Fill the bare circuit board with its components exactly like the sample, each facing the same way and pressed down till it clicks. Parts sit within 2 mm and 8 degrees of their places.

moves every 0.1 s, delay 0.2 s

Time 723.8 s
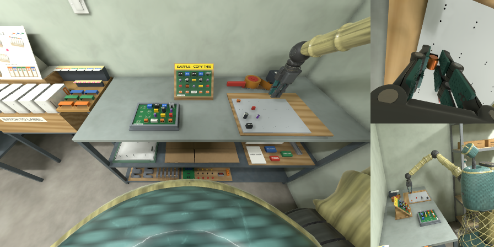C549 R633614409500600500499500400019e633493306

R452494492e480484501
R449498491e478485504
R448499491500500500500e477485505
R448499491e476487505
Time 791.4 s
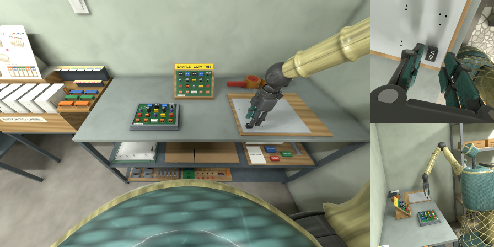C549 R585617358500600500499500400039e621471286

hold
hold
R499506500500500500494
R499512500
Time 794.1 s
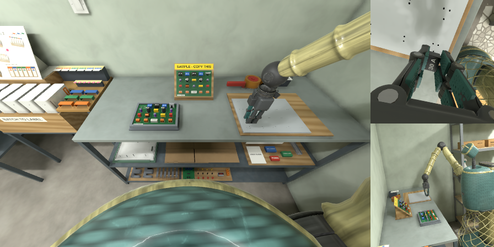C549 R581615359500600500499500400021e618470287

R452495512e470496523
R447499513e467497525
R446500514e466499526
R446500514e465500526
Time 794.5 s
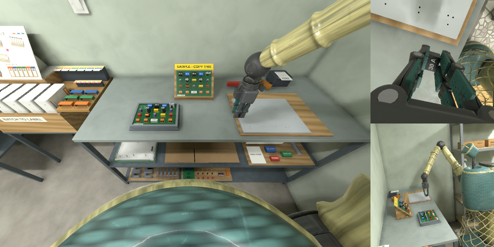C549 R561610364501600500499500400021e603466296

R445500514e465501524
R445500514e464503523
R446500514e464504521
R447500514e464505520
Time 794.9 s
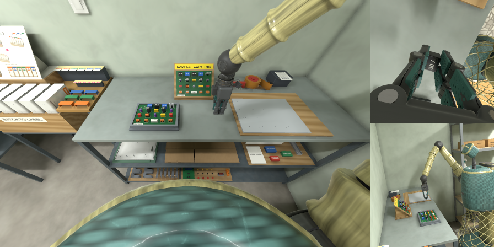C549 R537610371501600500499500400021e585466307

R446500514e464506519
R446500514e464507519
R446500513e464508518
R447500513e464509516
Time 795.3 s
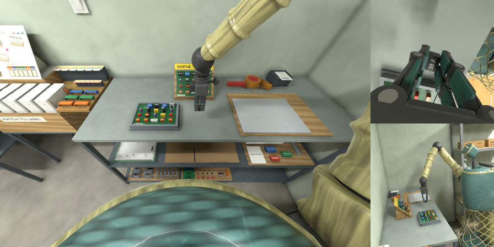C549 R513610377501600500499500400021e568469316

R447500514e464510515
R446500514501499501500e464512514
R446500514e464513513
R446500514e463514513
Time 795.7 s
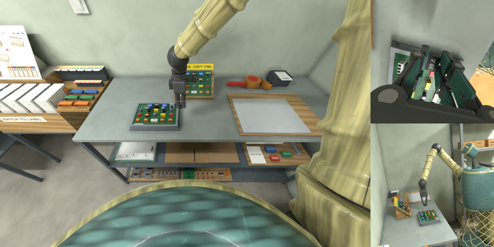C549 R490610383501600500499500400021e552473323

R447500514500500501500e463515512
R448500513e464516511
R450500513e466517510
R452500512e468517508
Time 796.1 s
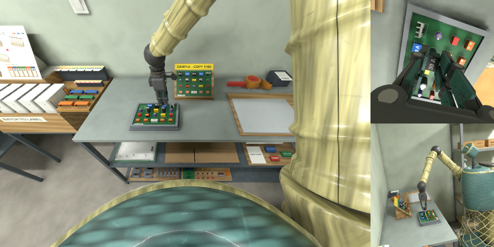C549 R466610389501600499500499400021e535480328

R457501510e471517507
R465502509e476515506
R472503507e480513505
R480504505e485510504
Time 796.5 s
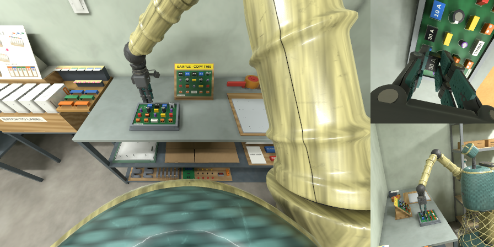C549 R448610393501600499500499400021e524486331

R487505503e490508503
R493505502
R497504501
R499503500
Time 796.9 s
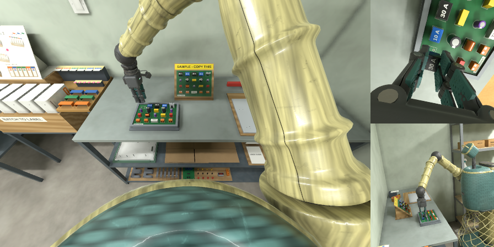C549 R438612396500600500500500400021e517492333

R500502500
R500501500
R501500500
hold
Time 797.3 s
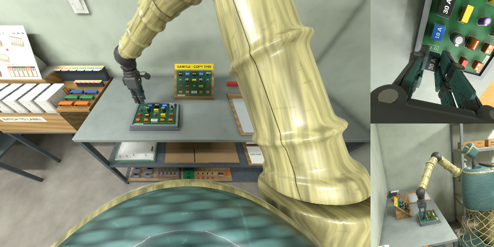C549 R438614396500600500499500400021e516492333

hold
hold
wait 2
R500505500
R500511500
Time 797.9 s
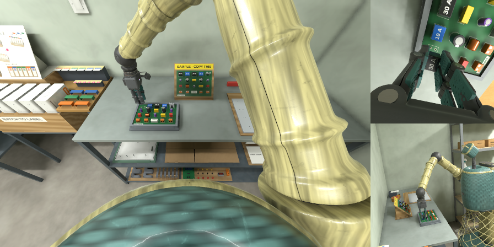C549 R438614396500600500500500400021e516492333

R500514500
R500513500
R500510500
R500508500
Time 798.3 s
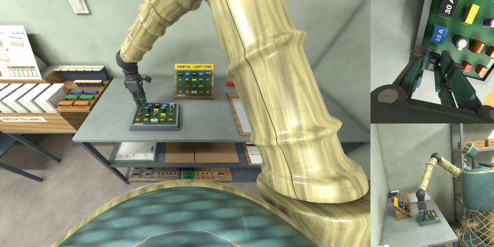C549 R438620397500600500499500400021e515495335

R500506499
R500505499e501503503
hold
R500501500
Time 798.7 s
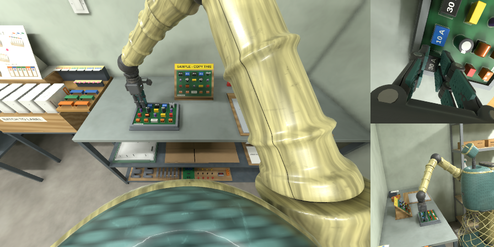C549 R438623397500600500499500400021e514496336

hold
hold
R500503500
R500507500
R500510500
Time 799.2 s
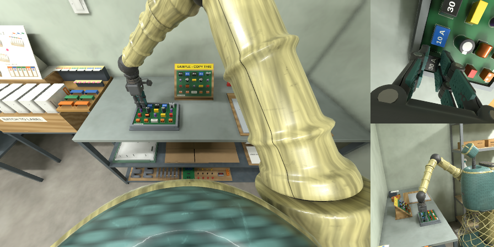C549 R438623397500600500499500400021e514497336

R500513500
hold
R500511500
R500506500
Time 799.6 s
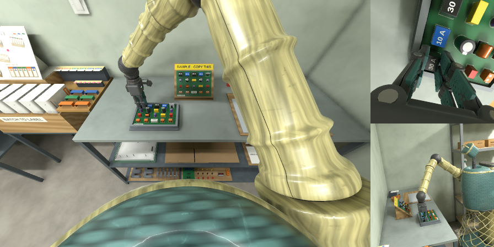C549 R438624397500600500499500400021e513497337

R500501500
R500498500
R500496500
R500495500
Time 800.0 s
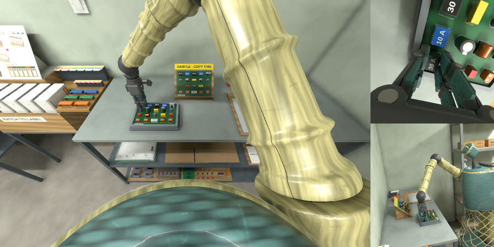C549 R438623396500600500499500400021e513496336

hold
hold
hold
R500500500
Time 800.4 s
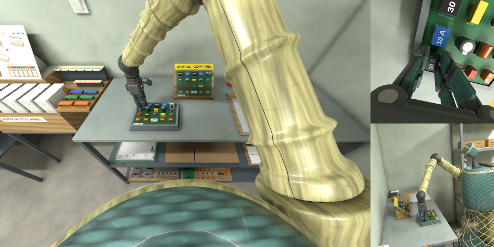C549 R438623397499600500499500400021e514496335

R499503499500500499510
R499502499500500499506
hold
R501500500
R501499500
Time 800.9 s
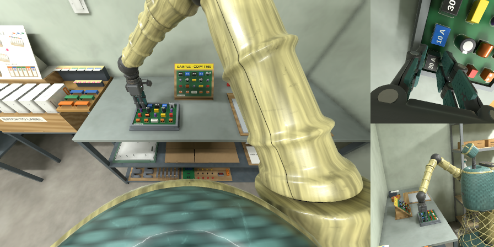C549 R438623396500600500499500400028e513496335

R501494500e505499501
R500486500500500500540
R500475499500500500540
R500466496500500500540
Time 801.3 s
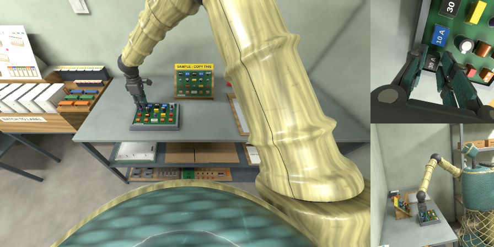C549 R438622397500600500499500400028e514496335

R499458489500500500540e511478485
R499454483499500500540e513475482
R500456480500500500530e511474479
R500463478e509477479
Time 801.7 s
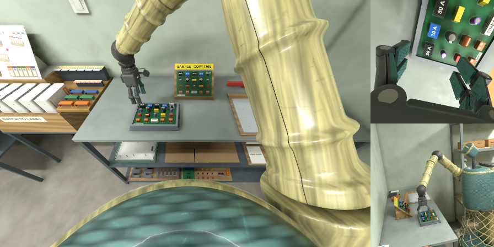C549 R438603392500600500499500400099e519486328

R500475482
R500485489
R500493495
hold
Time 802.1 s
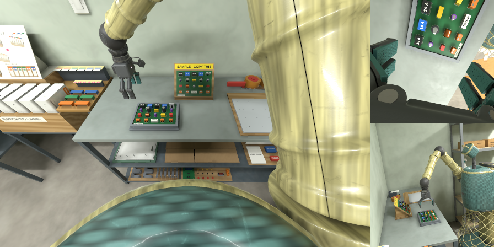C549 R438591385500600501500501400112e522478321

hold
R500500500
hold
hold
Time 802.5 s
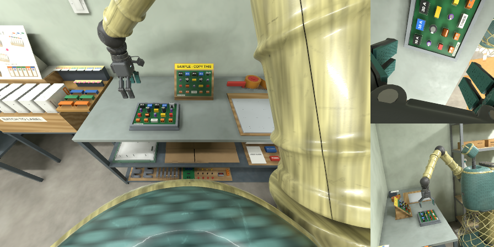C549 R438591384500600501500501400112e522477320

hold
hold
hold
hold
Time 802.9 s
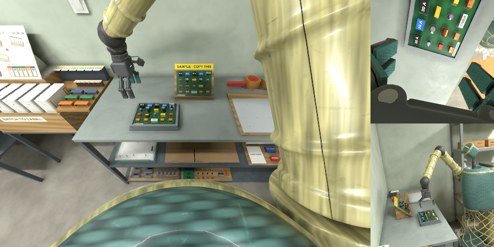C549 R438591384500600501500501400112e522477320

hold
hold
hold
hold
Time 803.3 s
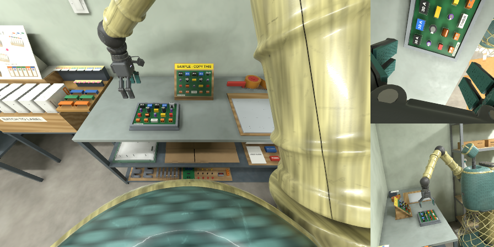C549 R438591384500600501500501400112e522477320

done
